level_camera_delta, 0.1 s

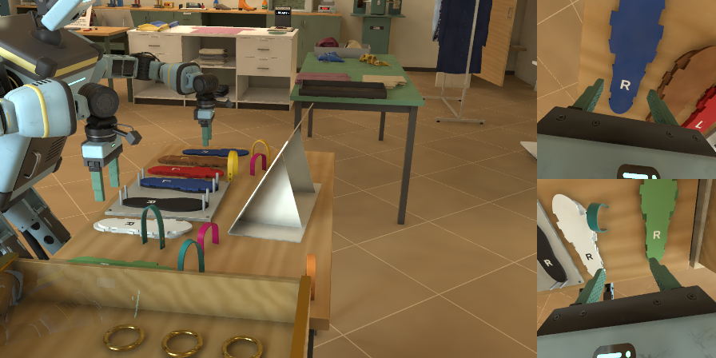R -365 473 1165, 1 100 1, -12 1 -99, 76. L -218 582 1937, 0 100 0, -3 0 -100, 76. Base. Camera 636, 1 35 93, 100 -2 0

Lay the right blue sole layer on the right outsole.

R500500500 L500527501500500500500 B500500500
